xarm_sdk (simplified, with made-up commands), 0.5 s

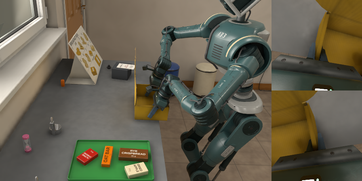R 431 -118 23, 41 -1 -91, 0 -100 1, 9. L 426 121 32, 43 -1 -90, 1 -100 2, 11. Base. Camera 532 1256 761, -2 -89 -46, -100 0 4
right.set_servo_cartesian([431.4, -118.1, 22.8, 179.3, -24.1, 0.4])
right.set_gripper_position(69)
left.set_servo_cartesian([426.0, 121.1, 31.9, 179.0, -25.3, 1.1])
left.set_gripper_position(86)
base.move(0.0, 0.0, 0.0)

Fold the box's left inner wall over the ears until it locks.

right.set_servo_cartesian([430.5, -117.4, 20.9, 179.4, -24.8, 0.4])
right.set_gripper_position(0)
left.set_servo_cartesian([426.2, 123.4, 32.8, 179.5, -25.0, 1.4])
left.set_gripper_position(31)
base.move(0.1, -0.2, 0.0)
